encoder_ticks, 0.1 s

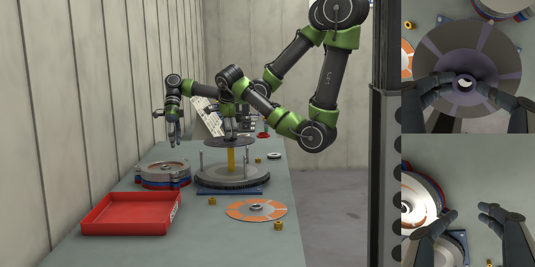R joints 3 37 66 43 -101 96, 679 -173 111, 0 4 -100, 0 -100 -4, 36, tips 0 -28 146, 12 26 147, -12 26 147. L joints -25 7 120 28 -99 141, 443 4 153, -1 5 -100, 26 -96 -5, 30, tips 0 19 127, 12 -27 131, -12 -27 131. Torso joints 673. Base. Camera 301 1611 519, 15 -97 -20, -99 -14 -6
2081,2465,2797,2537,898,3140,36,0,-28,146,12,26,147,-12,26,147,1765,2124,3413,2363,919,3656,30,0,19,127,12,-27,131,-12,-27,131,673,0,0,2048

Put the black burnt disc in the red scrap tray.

2081,2465,2797,2537,898,3140,37,0,-28,146,12,27,147,-12,27,147,1839,2147,3393,2389,896,3620,15,0,0,116,12,-8,121,-12,-8,122,673,0,0,2048
